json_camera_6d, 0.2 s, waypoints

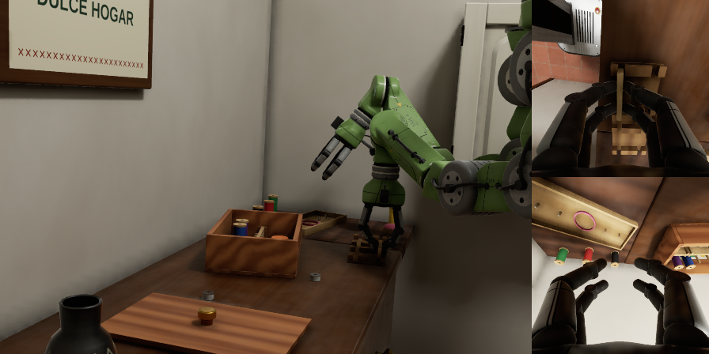R 143 -20 1572, -61 77 17, -10 13 -99, 38, tips 19 -26 147, 18 27 147, -18 27 146, -18 -27 147. L 254 151 1355, -5 99 14, -98 -8 20, 3, tips 18 9 146, 18 -11 146, -18 -11 146, -18 9 146. Base. Camera 359, 5 -99 -14
{"right": {"position": [0.143, -0.020, 1.572], "rotation": [0.784, 0.620, 0.006, -0.098, 0.134, -0.986], "gripper": 0.038, "thumb": [0.019, -0.026, 0.147], "index": [0.018, 0.027, 0.147], "middle": [-0.018, 0.027, 0.146], "ring": [-0.018, -0.027, 0.147]}, "left": {"position": [0.254, 0.151, 1.355], "rotation": [-0.207, 0.126, -0.970, -0.977, -0.077, 0.199], "gripper": 0.003, "thumb": [0.018, 0.009, 0.146], "index": [0.018, -0.011, 0.146], "middle": [-0.018, -0.011, 0.146], "ring": [-0.018, 0.009, 0.146]}, "base": [0.000, 0.000, 0.000]}

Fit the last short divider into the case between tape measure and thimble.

{"right": {"position": [0.143, -0.020, 1.572], "rotation": [0.784, 0.620, 0.006, -0.098, 0.133, -0.986], "gripper": 0.038, "thumb": [0.019, -0.027, 0.147], "index": [0.018, 0.027, 0.147], "middle": [-0.018, 0.027, 0.146], "ring": [-0.018, -0.027, 0.147]}, "left": {"position": [0.253, 0.139, 1.354], "rotation": [-0.207, 0.126, -0.970, -0.977, -0.077, 0.199], "gripper": 0.000, "thumb": [0.018, -0.002, 0.141], "index": [0.018, 0.004, 0.139], "middle": [-0.018, 0.004, 0.139], "ring": [-0.018, -0.007, 0.139]}, "base": [0.000, 0.000, 0.000]}
